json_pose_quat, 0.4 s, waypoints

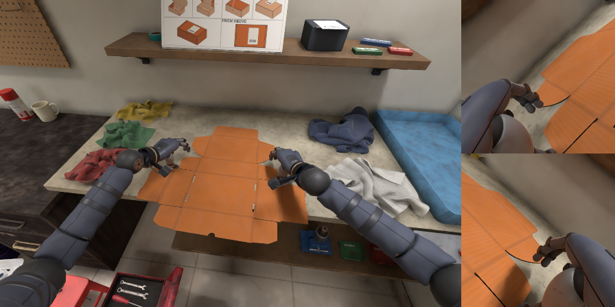R 641 -86 851, 40 14 -91, 85 31 42, 60, tips 16 9 124, 24 84 125, 6 85 125, -10 40 66, -21 39 59. L 641 275 851, 40 -15 -90, -85 31 -43, 60, tips 14 -10 125, 24 -84 125, 7 -85 125, -10 -40 66, -22 -39 60. Base. Head 8 44. Camera 130 11 1394, 71 10 -69, 14 -99 0
{"right": {"position": [0.641, -0.086, 0.851], "rotation": [0.125, 0.560, 0.799, 0.178], "gripper": 0.060, "thumb": [0.016, 0.009, 0.124], "index": [0.024, 0.084, 0.125], "middle": [0.006, 0.085, 0.125], "ring": [-0.010, 0.040, 0.066], "little": [-0.021, 0.039, 0.059]}, "left": {"position": [0.641, 0.275, 0.851], "rotation": [0.125, -0.560, 0.799, -0.179], "gripper": 0.060, "thumb": [0.014, -0.010, 0.125], "index": [0.024, -0.084, 0.125], "middle": [0.007, -0.085, 0.125], "ring": [-0.010, -0.040, 0.066], "little": [-0.022, -0.039, 0.060]}, "base": [0.000, 0.000, 0.000], "head": [0.141, 0.767]}

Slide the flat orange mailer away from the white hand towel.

{"right": {"position": [0.637, -0.079, 0.849], "rotation": [0.123, 0.560, 0.799, 0.179], "gripper": 0.063, "thumb": [0.018, 0.006, 0.124], "index": [0.024, 0.085, 0.126], "middle": [0.007, 0.084, 0.126], "ring": [-0.010, 0.041, 0.066]}, "left": {"position": [0.636, 0.280, 0.847], "rotation": [0.123, -0.562, 0.799, -0.178], "gripper": 0.067, "thumb": [0.013, -0.003, 0.124], "index": [0.024, -0.085, 0.125], "little": [-0.021, -0.039, 0.060]}, "base": [0.000, 0.000, -0.001]}
